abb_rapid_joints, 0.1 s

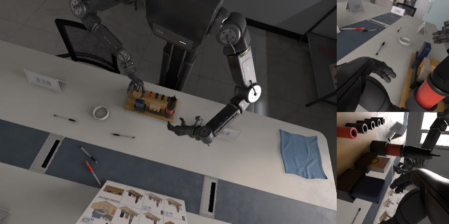R joints 25 61 -86 130 -31 -24 8, 328 -84 154, 76 15 -63, -16 99 5, 64, tips 12 1 105, 20 78 105, 6 78 105, -9 34 52, -19 34 47. L joints 6 48 -31 92 103 -65 -19, 347 182 116, -59 -53 -62, -74 65 15, 58, tips 13 -4 105, 20 -75 105, 5 -75 105, -8 -33 55, -18 -33 50. Torso joints 829. Base. Camera 679 180 935, -41 -6 -91, -44 89 14
T_ROB_R: MoveAbsJ [24.6,61.4,-85.7,129.8,-30.8,-23.7,8.2], vmax, fine, tool0;
T_ROB_R: g_MoveTo 64.4;
T_ROB_R: Set_thumb [12.2,0.6,104.6];
T_ROB_R: Set_index [20.1,77.5,105.3];
T_ROB_R: Set_middle [5.5,77.6,105.5];
T_ROB_R: Set_ring [-8.5,33.8,52.2];
T_ROB_R: Set_little [-18.6,33.9,47.1];
T_ROB_L: MoveAbsJ [6.1,48.0,-30.5,91.7,103.2,-64.6,-19.2], vmax, fine, tool0;
T_ROB_L: g_MoveTo 57.9;
T_ROB_L: Set_thumb [12.9,-4.1,104.5];
T_ROB_L: Set_index [20.1,-74.5,105.3];
T_ROB_L: Set_middle [4.8,-74.6,105.4];
T_ROB_L: Set_ring [-8.0,-33.4,55.1];
T_ROB_L: Set_little [-18.1,-32.9,49.8];
Set_torso [829.3];
Set_base [0.0,0.0,0.0];

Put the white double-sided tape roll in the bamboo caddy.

T_ROB_R: MoveAbsJ [36.3,66.9,-90.3,125.6,-12.0,-16.2,8.2], vmax, fine, tool0;
T_ROB_R: g_MoveTo 64.2;
T_ROB_R: Set_thumb [12.2,1.2,104.6];
T_ROB_R: Set_index [20.1,77.3,105.3];
T_ROB_R: Set_middle [5.5,77.2,105.5];
T_ROB_R: Set_ring [-8.6,33.4,53.8];
T_ROB_R: Set_little [-18.1,34.0,47.4];
T_ROB_L: MoveAbsJ [6.0,48.0,-30.5,91.8,103.2,-64.6,-19.1], vmax, fine, tool0;
T_ROB_L: g_MoveTo 58.2;
T_ROB_L: Set_thumb [12.8,-4.4,104.5];
T_ROB_L: Set_index [20.1,-74.7,105.3];
T_ROB_L: Set_middle [4.8,-74.8,105.4];
T_ROB_L: Set_ring [-8.0,-33.9,55.8];
T_ROB_L: Set_little [-18.0,-32.9,49.9];
Set_base [-0.1,0.0,0.0];
